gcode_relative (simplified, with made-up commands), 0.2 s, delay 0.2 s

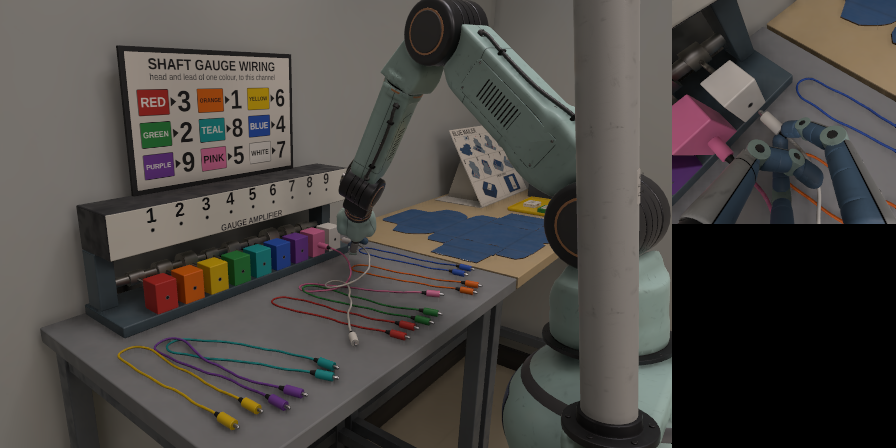R 569 -223 906, 49 -52 -70, -87 -28 -40, 15, tips 0 29 102, 8 0 142, -9 0 142. Base. Camera -174 737 1295, 62 -74 -27, -77 -64 1

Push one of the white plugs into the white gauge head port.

G91 G1 X0.0 Y0.0 Z0.0 A0.0 B0.0 C0.0 S0.0
